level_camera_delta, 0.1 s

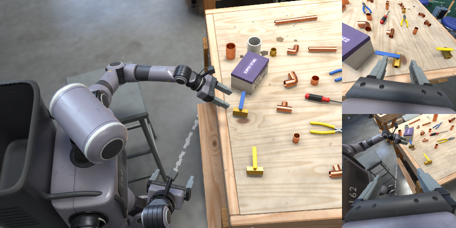R -103 1141 598, 17 56 81, 97 5 -24, 94. L 91 1376 1067, 81 54 -21, -24 0 -97, 60. Camera 1471, -8 80 59, 100 10 0

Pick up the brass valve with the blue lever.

R500500500500500500500 L514513500501500499500
